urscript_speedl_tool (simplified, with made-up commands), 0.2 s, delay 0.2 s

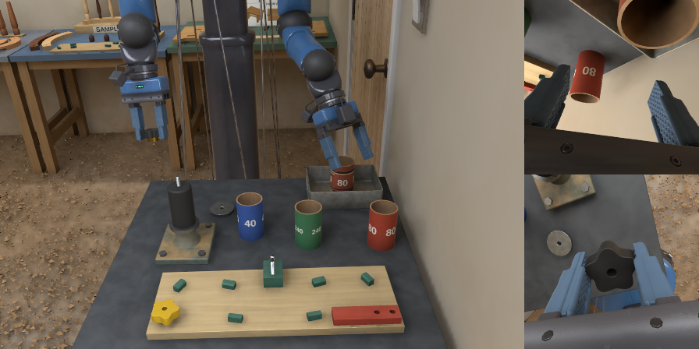R -266 444 1013, 5 97 -24, -98 9 16, 44. L 178 511 984, 29 82 -50, 86 0 51, 80. Base. Camera 640, -2 48 88, 100 4 0

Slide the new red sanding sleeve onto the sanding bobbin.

right: speedl(in_tool([0.000, 0.000, 0.000, 0.00, 0.00, 0.00]), a=5)
right: rq_move(169)
left: speedl(in_tool([-0.114, -0.089, 0.091, -0.39, 0.00, -0.55]), a=5)
left: rq_move(37)
set_base([0.000, 0.000, 0.00])
